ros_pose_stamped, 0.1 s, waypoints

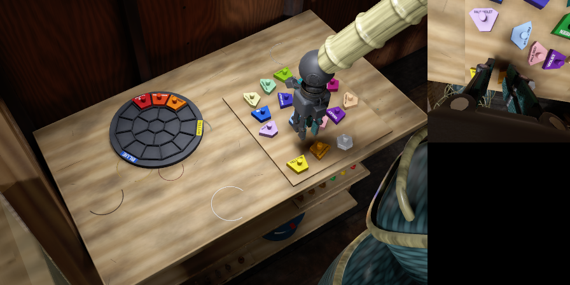R 549 -295 100, 0 0 -100, -24 -97 0, 28. Base. Camera 37 391 1188, 47 -34 -81, -63 -78 -4
pose: {position: {x: 0.5487, y: -0.2948, z: 0.0999}, orientation: {x: -0.993, y: 0.121, z: 0.000, w: 0.001}}
gripper: {position: 0.0278}
base: {forward: 0.0000, left: 0.0000, turn_left: 0.000}

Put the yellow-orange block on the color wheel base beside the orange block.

pose: {position: {x: 0.5102, y: -0.3160, z: 0.0922}, orientation: {x: -0.989, y: 0.145, z: 0.002, w: 0.000}}
base: {forward: 0.0001, left: 0.0000, turn_left: 0.000}
